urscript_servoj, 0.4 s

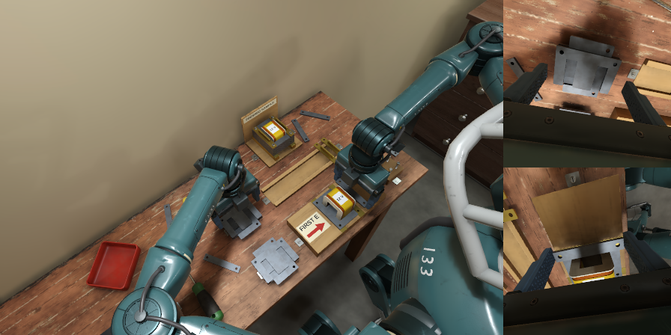R joints 100 34 -103 126 -87 79 1, 331 -91 67, -1 0 -100, -100 1 1, 95. L joints 95 39 -99 97 -86 84 58, 476 164 66, -1 -1 -100, 0 -100 1, 104. Torso joints 291. Base. Camera 143 298 787, 47 -28 -84, -61 -78 -9
servoj([1.7473, 0.5975, -1.7925, 2.1940, -1.5145, 1.3844, 0.0125]) # right
rq_move(35) # right
servoj([1.6622, 0.6756, -1.7309, 1.6961, -1.4968, 1.4616, 1.0094]) # left
rq_move(13) # left
set_torso([0.291])
set_base([0.000, 0.000, 0.0000])

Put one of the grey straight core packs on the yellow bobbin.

servoj([1.7141, 0.5723, -1.8123, 2.1829, -1.5642, 1.3582, 0.0336]) # right
rq_move(56) # right
servoj([1.6625, 0.6755, -1.7309, 1.6969, -1.4969, 1.4618, 1.0105]) # left
set_base([0.000, 0.000, 0.0001])
